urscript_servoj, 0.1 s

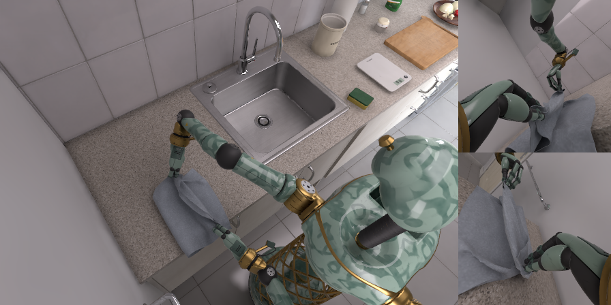R joints 123 51 -74 49 -95 102 41, 301 -520 986, 24 -3 -97, 71 69 16, 0, tips 12 35 106, 19 42 106, 3 41 106. L joints 63 -9 80 87 -42 26 -60, 285 -285 966, 7 -82 -56, -34 51 -79, 0, tips 12 -34 106, 17 -43 106, 3 -42 106. Torso joints 685. Camera 453 -81 1867, -35 -39 -85, -80 60 5
servoj([2.1435, 0.8833, -1.2945, 0.8636, -1.6602, 1.7825, 0.7153]) # right
rq_move(255) # right
set_thumb([0.012, 0.035, 0.106]) # right
set_index([0.019, 0.042, 0.106]) # right
set_middle([0.003, 0.041, 0.106]) # right
servoj([1.0923, -0.1603, 1.4050, 1.5268, -0.7368, 0.4577, -1.0490]) # left
rq_move(255) # left
set_thumb([0.012, -0.034, 0.106]) # left
set_index([0.017, -0.043, 0.106]) # left
set_middle([0.003, -0.042, 0.106]) # left
set_torso([0.685])

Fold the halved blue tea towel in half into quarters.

servoj([2.1233, 0.8921, -1.2929, 0.8731, -1.6729, 1.7857, 0.6527]) # right
rq_move(254) # right
set_thumb([0.014, 0.052, 0.100]) # right
set_index([0.017, 0.032, 0.102]) # right
set_middle([0.004, 0.036, 0.103]) # right
servoj([1.0837, -0.1648, 1.3798, 1.5335, -0.7825, 0.4749, -1.0744]) # left
set_thumb([0.014, -0.049, 0.100]) # left
set_index([0.017, -0.034, 0.102]) # left
set_middle([0.004, -0.037, 0.104]) # left
